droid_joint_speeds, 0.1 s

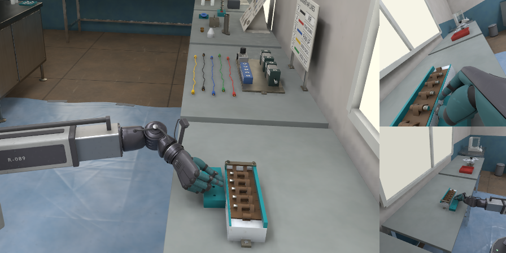R joints 49 94 103 -61 -56 147, 426 -656 941, 45 -79 -42, -88 -48 -4, 0, tips 15 36 122, 16 59 122, 6 36 87, -8 31 79, -18 32 71. Torso joints 479. Base. Camera -461 -1048 1583, 78 44 -44, 50 -86 4

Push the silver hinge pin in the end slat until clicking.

[0.01, 0.00, 0.034, 0.00, 0.01, -0.01, 1.00, 0.000, 0.000, 0.000, 0.000, 0.000, 0.000, 0.000, 0.000, 0.000, 0.000, 0.000, 0.000, 0.000, 0.000, 0.000, 0.000, 0.000, 0.000, 0.00]
